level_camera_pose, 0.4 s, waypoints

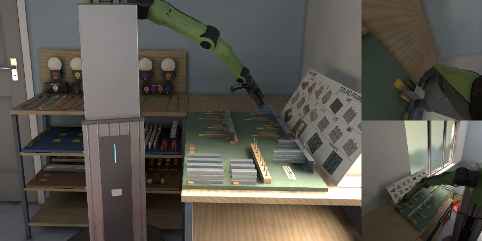R 430 513 2061, 56 81 -20, 23 8 97, 33, tips 15 23 124, 24 71 125, 6 71 125, -10 40 66. Base. Camera 579, 0 28 96, 100 0 0
R608628765556581480523508597033t500500500i500500500m500500500r500500500 B500500500

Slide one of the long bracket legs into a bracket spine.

R602624770554582480516513598032t499499500i499500500
